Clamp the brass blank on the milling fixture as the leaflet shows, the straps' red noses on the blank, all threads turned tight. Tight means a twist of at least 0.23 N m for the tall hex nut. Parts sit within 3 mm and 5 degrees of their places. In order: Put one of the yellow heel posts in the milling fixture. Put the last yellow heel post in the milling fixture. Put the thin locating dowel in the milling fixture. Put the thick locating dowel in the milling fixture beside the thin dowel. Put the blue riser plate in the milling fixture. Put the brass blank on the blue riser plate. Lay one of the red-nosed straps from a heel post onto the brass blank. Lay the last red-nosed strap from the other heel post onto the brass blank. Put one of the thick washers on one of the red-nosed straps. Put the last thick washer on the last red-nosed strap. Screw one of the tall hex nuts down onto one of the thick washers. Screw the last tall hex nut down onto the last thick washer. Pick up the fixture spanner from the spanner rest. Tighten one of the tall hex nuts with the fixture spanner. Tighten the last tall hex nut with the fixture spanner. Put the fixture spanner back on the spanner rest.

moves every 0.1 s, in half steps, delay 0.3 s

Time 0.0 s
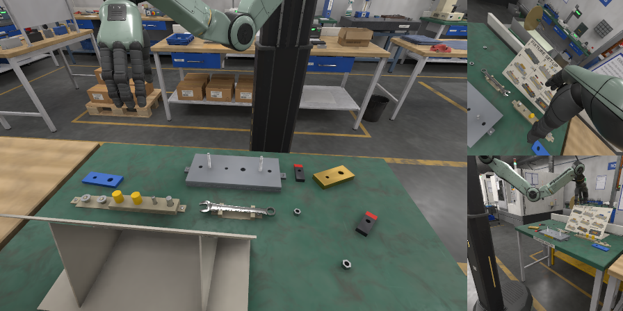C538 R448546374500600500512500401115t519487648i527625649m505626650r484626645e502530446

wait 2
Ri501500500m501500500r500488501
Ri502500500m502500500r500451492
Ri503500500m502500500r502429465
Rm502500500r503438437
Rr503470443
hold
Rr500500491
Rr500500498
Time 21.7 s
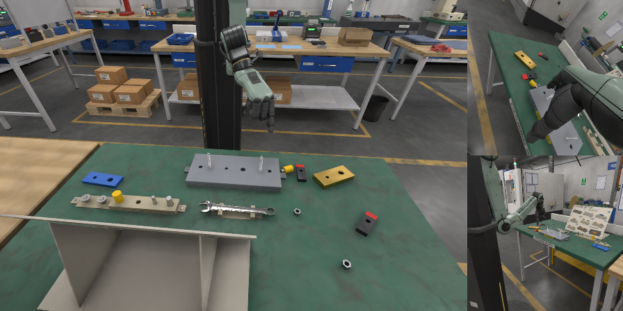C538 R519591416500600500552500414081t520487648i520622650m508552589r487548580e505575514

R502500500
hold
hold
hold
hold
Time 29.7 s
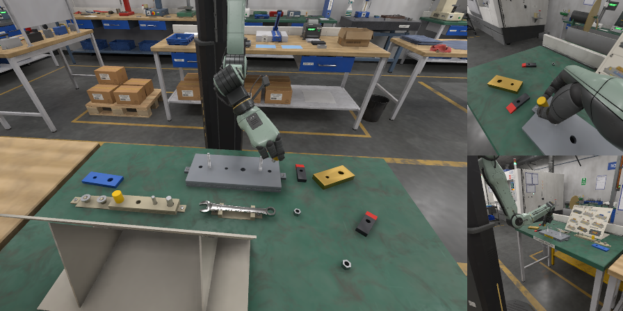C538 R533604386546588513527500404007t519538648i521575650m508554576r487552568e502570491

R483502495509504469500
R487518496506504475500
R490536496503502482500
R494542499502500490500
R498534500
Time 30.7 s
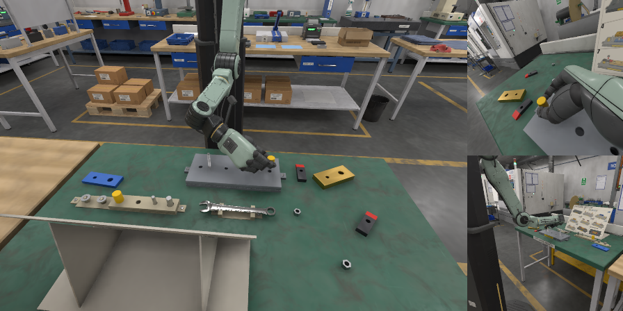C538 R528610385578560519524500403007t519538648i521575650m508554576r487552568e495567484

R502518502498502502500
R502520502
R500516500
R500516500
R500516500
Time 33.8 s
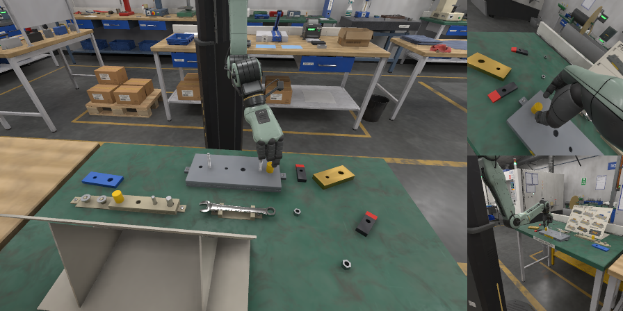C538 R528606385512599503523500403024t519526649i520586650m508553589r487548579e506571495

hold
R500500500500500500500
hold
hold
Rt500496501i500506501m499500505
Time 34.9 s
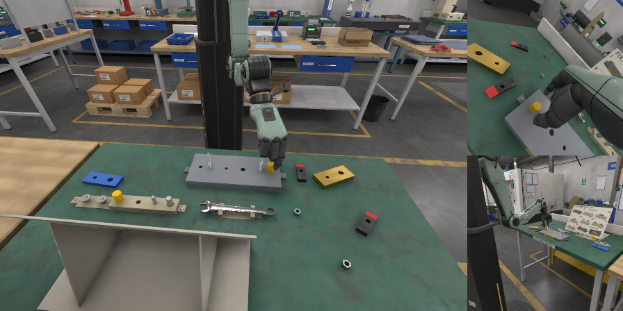C538 R529606385500600500524500403048t519512651i522601652m506558616r487548579e508572496

Rm500508500
Rt500505501i501499500m500499500
R498488500t500509501i500497500m500492500
R494472499t500512501i500494500m500488500
R473458494500504500500t500511500i500493499m500489500
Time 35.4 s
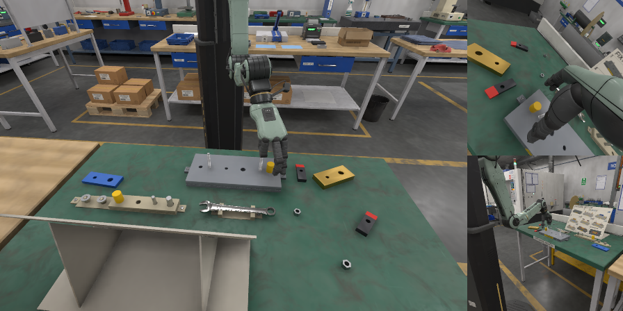C538 R529606385500600500524500403115t519487647i530625649m508623650r487548579e508572496

R445454487500510500500t500511500i501493499m500489500
R420468479500514500500t500511500i501492499m500489500
R405486474500514500500t500511500i500491500m500489500
R397502473502516500500t500511500i500490500m500489500
R397506473500516500500t500511500i500490500m500489500
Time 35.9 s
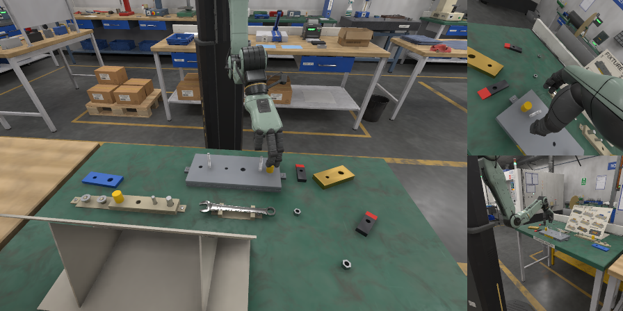C538 R522598384500600499520499402089t519503649i530614650m508609650r487548579e507571493

R397506473500516502500t500510500i500489500m500489500
R399508475500516502500t500509500i500489500m500495500
R399506473500516502500t500502500i500489500m500496500
R397506473500516502500t500502500i500495500
R397506473500518502500t500499500i500499500m500499500
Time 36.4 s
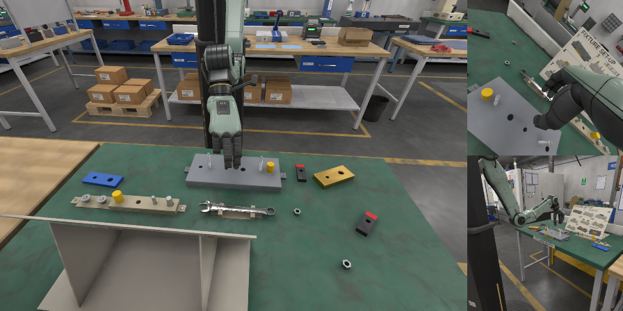C538 R497597377501600500507500400060t519517649i531600650m508594650r487548579e500569487

R397508473498518502500t501509499i499496500m500495499r500500499
R399508475498516502500t500501500i500498500m500499500r500500501
R399506475500516502500t500505499i500496499m500497499r500501500
R397506473500516502500t499497500i501500500m500502500r500500501
R397506473498516502500i500501500
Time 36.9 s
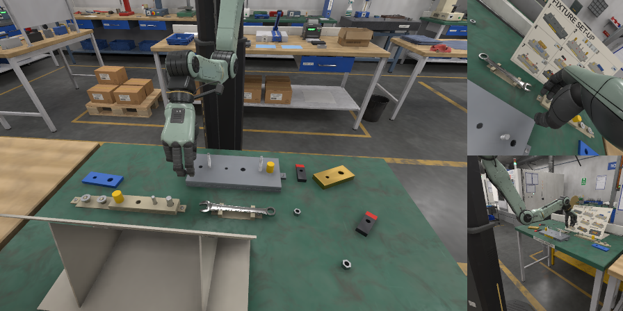C538 R466600369500600500489500401046t520524649i531590650m508588650r487548579e490564479

R397506473498516502500
R397506473500516502500
R403510474500516502500
R413516476498514502500
R440522484498510502500
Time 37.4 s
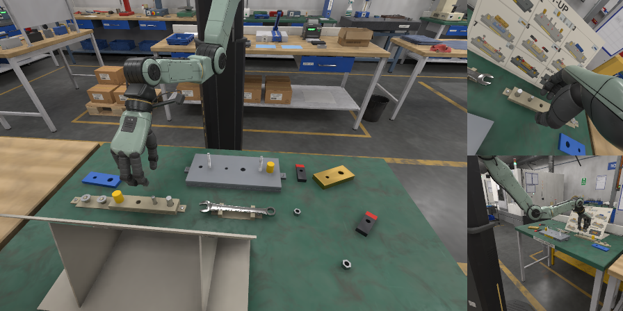C538 R437602362501600500475500403043t519525648i531588650m508587649r487548580e478555469

R471528491498506502500
R492520497
hold
R502500498500500502500
hold
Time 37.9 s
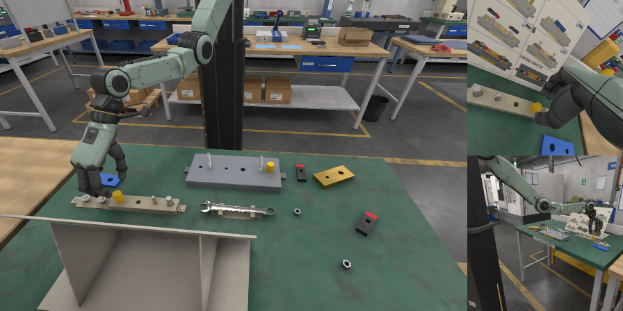C538 R417607357501600500464501407044t519524648i531588650m508588649r487548580e467545461

hold
R502510500t500501500i500499500
R502520498t500504500i500496500m500496500
R500528498i500495500
R498532498t500504500i500495500m500496500
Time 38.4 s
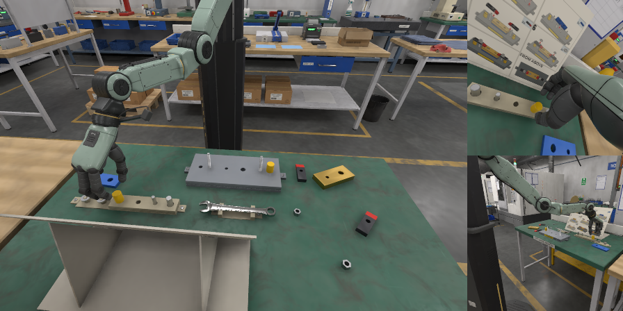C538 R417608357500600500464500407044t519524648i531588650m508588649r487548580e467545461

R500530500t500503500i500495500m500496500
R500522500t500503500i500495500m500496500
R500510500t500503500i500495500m500496500
Rt500503500i500495500m500496500
R500500500t500503500i500495500m500496500
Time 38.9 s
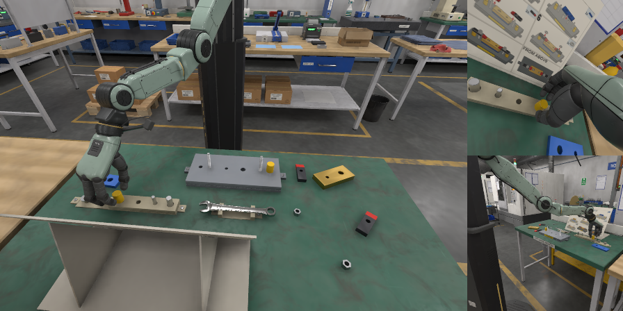C538 R417615357500600500464500407034t519529648i531582650m508583649r487548580e467543459

Rt500503500i500495500m500496500
Rt500504500i500495500m500496500
Rt500504500i500495500m500496500
Rt500504500i500495500m500496500
Rt500499500i500500499m500496500
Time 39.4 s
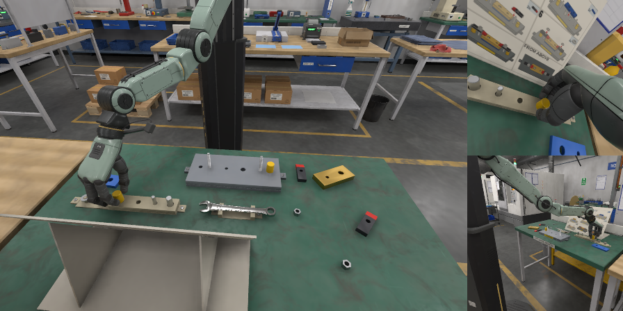C538 R417617357500600500464500407023t519533648i531574650m508577649r487548580e466543459

Rm500496500
Rt500503499i499497499m501500500
R502498500t501508498i499494499m500500499r500500498
R502486500t501507499i500495500r500500496
R502474502t501507499m500498499
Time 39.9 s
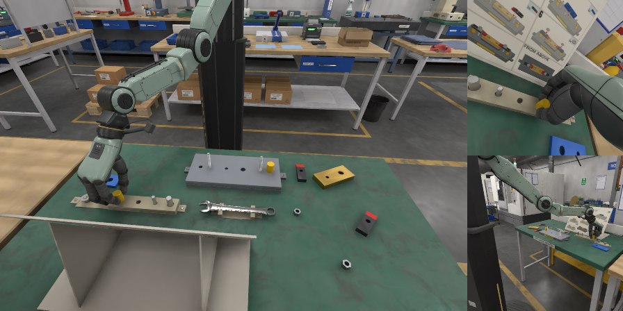C538 R417617356500600500464500407018t519534649i531572650m508572650r487548580e466543459

R511460508t501507499i499495499r500500496
R524454516i499494498r500500497
R544464527t501508498m500497499r500500497
R561480538t501509498i499493498r500501497
R572490546t501510498i498493498m500497499r500501497
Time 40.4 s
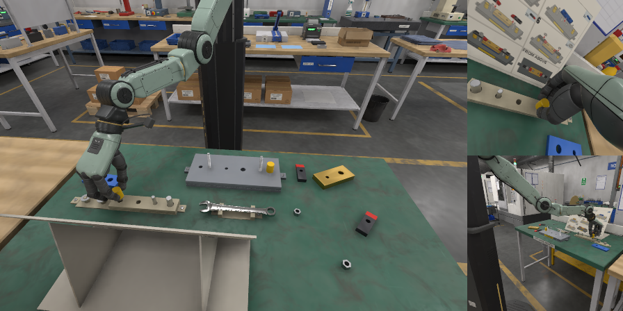C538 R417613357500600500464500407016t519536648i532571651m508572649r487548576e468545461

R581492550r500501497
R585494552r500501497
R586494555t502510497r500501497
R588496555
R586496555r500501498
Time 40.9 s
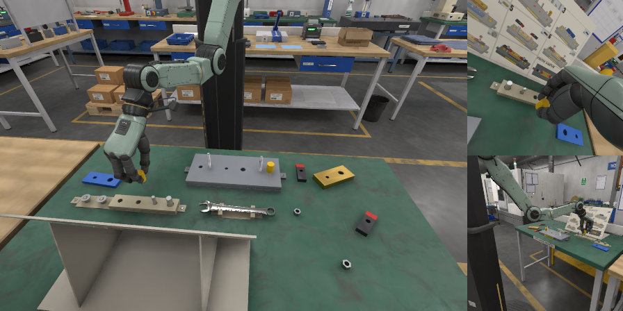C538 R435606368500600499464499407015t519536649i531570651m508572649r487549571e480559474

R585496552
R585494552
R575500547
R561508538
R537516522
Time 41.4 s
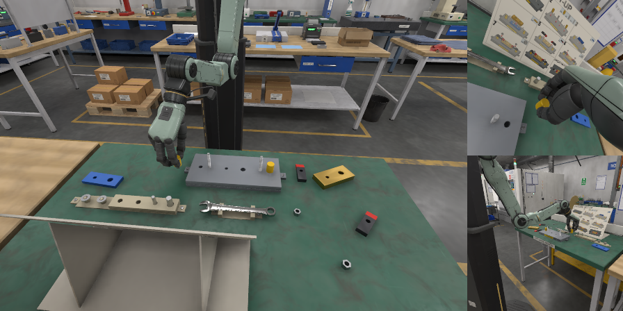C538 R458604382499600499464499407015t519537648i531570651m508572649r487551567e493570491

R515524508
R504520501
R500510500
hold
hold
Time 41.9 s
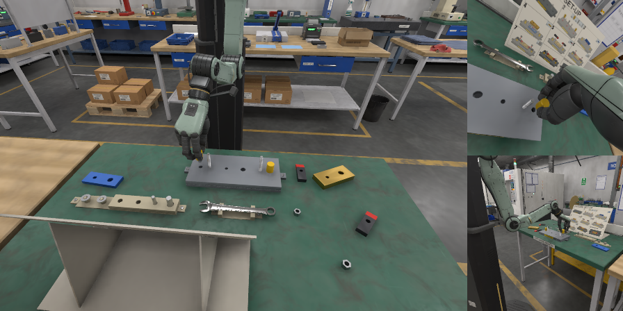C538 R472607391500600499464499407015t519537648i531570651m508572649r487551567e499573501

hold
R500502502496500499500
R501508504492500499500t503509498i498492497r500501500
R501512504492500499500
R500510502492500499500
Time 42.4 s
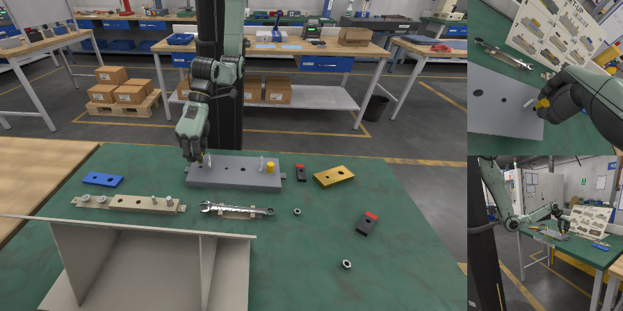C538 R472609391500600500464500407015t519537648i531570651m508572649r487551567e499573501

R500512502
R500514502498500500500
R500516500
R500516500
R500510500
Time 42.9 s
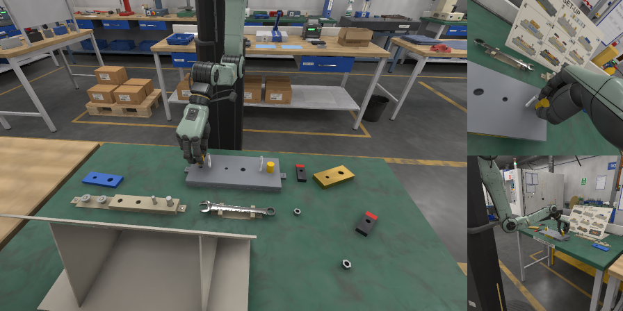C538 R472612391501600494464495407015t520536649i531570650m508571649r487552567e500574506

hold
hold
hold
Rt500505499i499496499m500499500
R502498500t500501500i500499500m500499500
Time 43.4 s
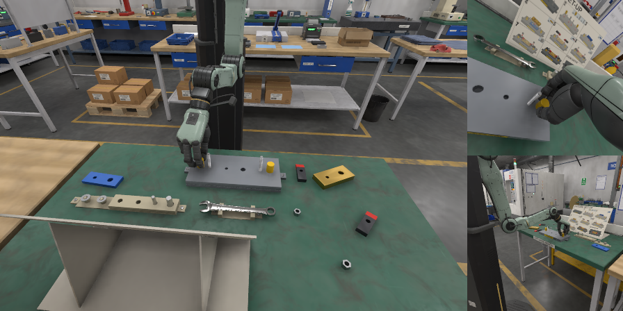C538 R472615391501600493464494407015t520536649i531570650m508571649r487552567e500574507

R502494500t500499500i500501500m500501500
R500490500
R500480500t500499500i500501500m500502500
R498468500i500501500
R493446491t500495500i500505500m500506500r500500501
R485430479t500492500i500511499m500509500r500498505
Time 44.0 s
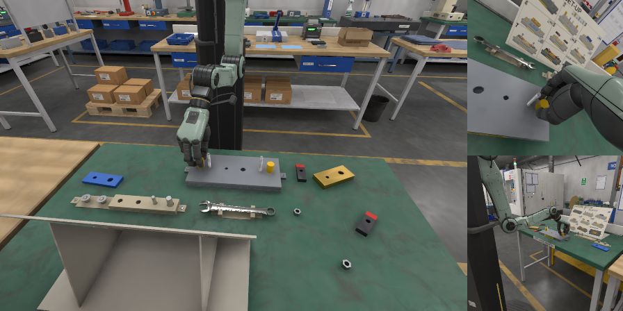C538 R472613391501600493464494407019t520534649i531572651m508572649r487552567e500574507

R466436458504500501500t500492500i500512499m500510500r500499506
R451454437t500496500r500499506
R442478422504500501500t500500499r500499506
R437500417504500501500t500501500i500501500r500499505
R438514419504500501500m500501500r500498505
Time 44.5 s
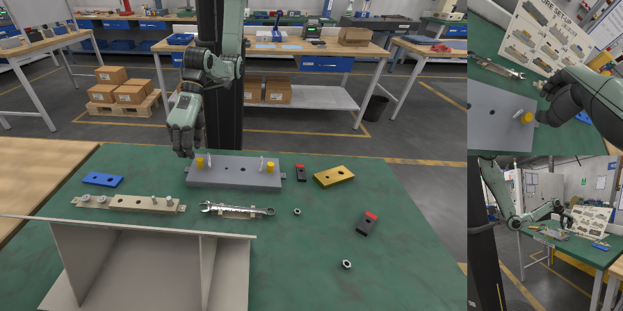C538 R466598385501600494464495407037t520526649i531583650m508582650r487551572e497572498

R442522424504500503500
R446528431
R451532437500500502500
R465534456
R481534477500502502500
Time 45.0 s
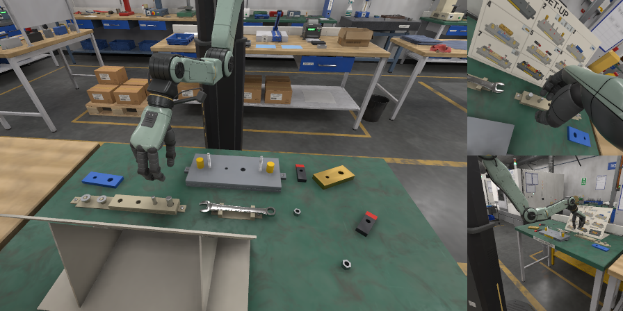C538 R450600363501600499464500407039t520527649i531585650m508585650r487548579e487561474

R495524493
R502510498
R502502500
hold
Rt500501500
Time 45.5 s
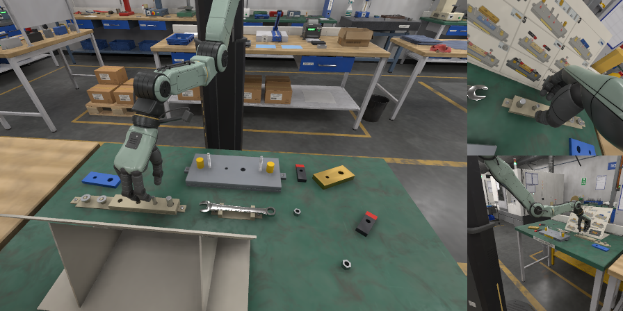C538 R443608355500600501464501407039t520527649i531585650m508585650r487548579e481553464

R500508500t500505500i500496500m500496500
R500518500t500506500m500495500
R500526500i500496500
R498532498498498500500t500505500i500496500m500495500
R498532498t500504500i500496500m500495500
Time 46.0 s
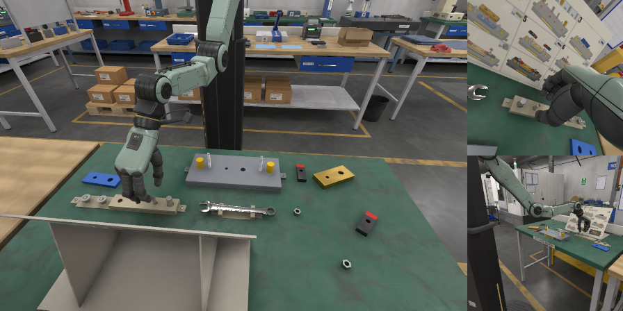C538 R443609355500600500464500407034t520530649i531583650m508583650r487548579e482553464

R500526500t500504500i500496500m500495500
R502514500t499504500i500496500m500495500
Rt499505500i500496500m500495500
Rt500505500i500496500m500495500
Rt500505500i500495500m500495500
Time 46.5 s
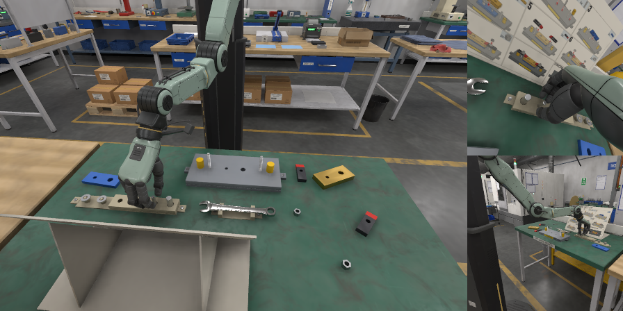C538 R443617354500600499464500407020t520537649i531577650m508576650r487548579e481553464

Rt500505500i500495500m500495500
Rt500505500i500495500m500495500
Rt500505500i500495500m500495500
Rt500505500i500495500m500495500
Rt500501500i500495500
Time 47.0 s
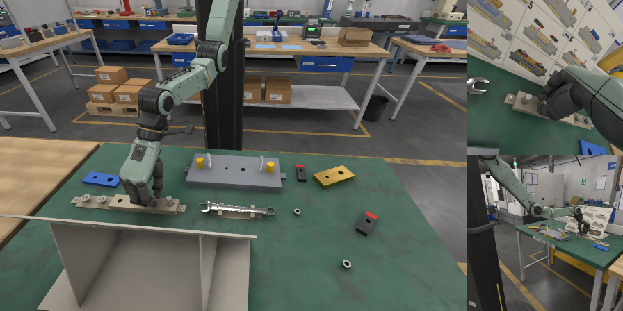C538 R443617354500600499465499407008t520543649i531571650m508569650r487548579e481553464

Rt500503499i499499500m500499500
Rt500507497i499498498m499498498r500500498
Rt501509497r500500496
Ri499496498m500496498
Rt501505499i499496499m500498500r500500496
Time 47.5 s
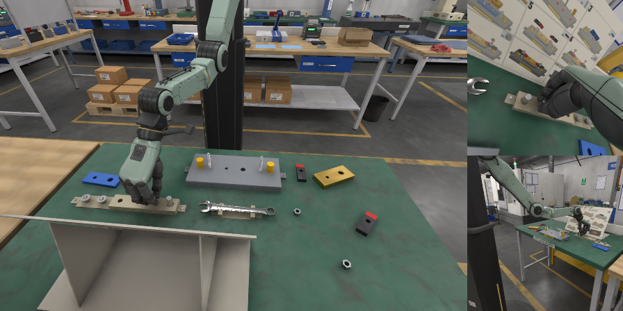C538 R443617354500600499464499407000t520546649i531566651m508564650r487548579e481553464

Rr500500497
Rr500501497
hold
R500500500r500501499
hold
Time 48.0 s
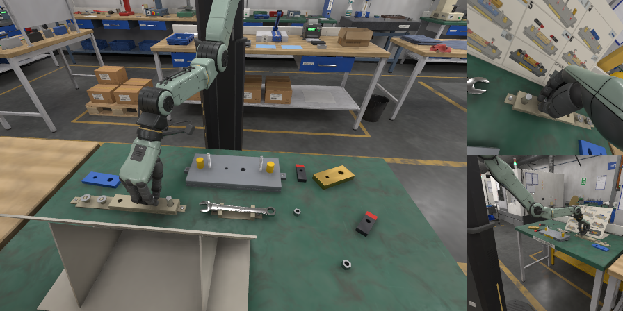C538 R443617354500600499464499407000t519548649i531567650m508562650r487548574e481553464

R500490500
R500476500
R504456503
R509440508
R525434518
R545438532t501506498m500498499r500501499
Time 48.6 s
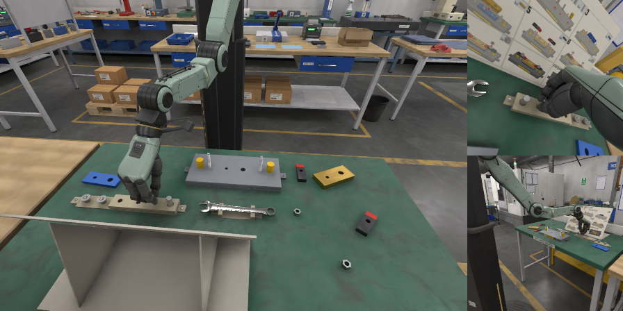C538 R443614354500600499464499407000t519548649i531567650m508562650r487550572e481553464

R564448545t501507498r500501498
R578464555
R585478560r500500498
R587488561
R587494563504502499500
